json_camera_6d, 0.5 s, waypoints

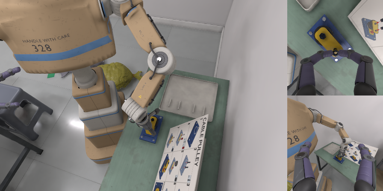R -411 -28 614, 95 -28 17, 32 78 -53, 126, tips 0 -74 146, 0 74 147. L 31 165 990, 25 41 88, 54 69 -48, 11, tips 0 16 130, 0 -12 130. Base. Camera 993, -8 -53 -84
{"right": {"position": [-0.411, -0.028, 0.614], "rotation": [-0.014, -0.555, -0.832, 0.323, 0.785, -0.529], "gripper": 0.126, "thumb": [0.000, -0.074, 0.146], "index": [0.000, 0.074, 0.147]}, "left": {"position": [0.031, 0.165, 0.990], "rotation": [0.805, -0.591, 0.048, 0.538, 0.693, -0.480], "gripper": 0.011, "thumb": [0.000, 0.016, 0.130], "index": [0.000, -0.012, 0.130]}, "base": [0.000, 0.000, 0.000]}

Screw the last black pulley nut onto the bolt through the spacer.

{"right": {"position": [-0.411, -0.028, 0.614], "rotation": [-0.014, -0.554, -0.832, 0.323, 0.785, -0.528], "gripper": 0.126, "thumb": [0.000, -0.074, 0.146], "index": [0.000, 0.074, 0.147]}, "left": {"position": [0.033, 0.164, 0.991], "rotation": [0.805, -0.592, 0.049, 0.538, 0.692, -0.481], "gripper": 0.000, "thumb": [0.000, 0.012, 0.128], "index": [0.000, -0.005, 0.127]}, "base": [0.000, 0.000, 0.000]}
